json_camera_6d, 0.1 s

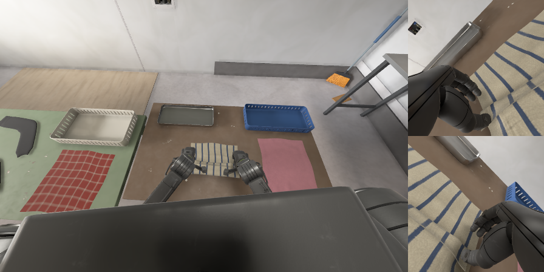R 154 129 680, 0 49 87, 6 -87 49, 31, tips 13 18 104, 18 61 105, 3 61 105, -10 61 103, -23 62 92. L -58 114 689, -1 49 87, -6 87 -49, 30, tips 13 -18 104, 17 -61 105, 3 -61 105, -11 -61 102, -23 -63 92. Base. Head -5 60. Camera 692, 0 -50 -87
{"right": {"position": [0.154, 0.129, 0.680], "rotation": [-0.998, -0.055, 0.029, 0.062, -0.869, 0.490], "gripper": 0.031, "thumb": [0.013, 0.018, 0.104], "index": [0.018, 0.061, 0.105], "middle": [0.003, 0.061, 0.105], "ring": [-0.010, 0.061, 0.103], "little": [-0.023, 0.062, 0.092]}, "left": {"position": [-0.058, 0.114, 0.689], "rotation": [0.998, 0.054, -0.024, -0.059, 0.871, -0.488], "gripper": 0.030, "thumb": [0.013, -0.018, 0.104], "index": [0.017, -0.061, 0.105], "middle": [0.003, -0.061, 0.105], "ring": [-0.011, -0.061, 0.102], "little": [-0.023, -0.063, 0.092]}, "base": [0.000, 0.000, 0.000], "head": [-0.083, 1.050]}

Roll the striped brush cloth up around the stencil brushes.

{"right": {"position": [0.153, 0.117, 0.669], "rotation": [-0.998, -0.055, 0.028, 0.062, -0.870, 0.489], "gripper": 0.030, "thumb": [0.013, 0.018, 0.104], "index": [0.018, 0.062, 0.105], "middle": [0.003, 0.060, 0.105], "ring": [-0.011, 0.061, 0.103], "little": [-0.024, 0.062, 0.092]}, "left": {"position": [-0.059, 0.101, 0.679], "rotation": [0.998, 0.053, -0.025, -0.059, 0.872, -0.487], "gripper": 0.031, "thumb": [0.013, -0.017, 0.105], "index": [0.018, -0.061, 0.106], "middle": [0.003, -0.061, 0.105], "ring": [-0.011, -0.061, 0.102], "little": [-0.023, -0.062, 0.092]}, "base": [0.000, 0.000, 0.000], "head": [-0.082, 1.050]}
